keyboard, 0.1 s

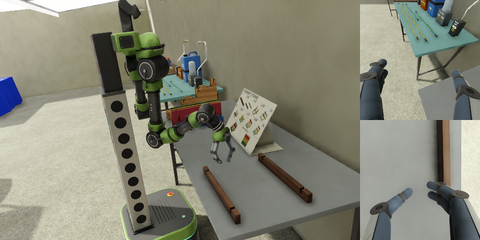R 135 604 1036, -2 95 -32, -95 -11 -29, 29, tips 0 -23 146, 12 22 147, -12 23 147. L -283 419 2106, 15 58 80, 98 0 -18, 126, tips 0 75 145, 12 -74 147, -12 -74 147. Base. Camera 692, -4 35 94, 99 12 0

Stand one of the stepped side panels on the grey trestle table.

R> d5 w24 k1 q1 j1
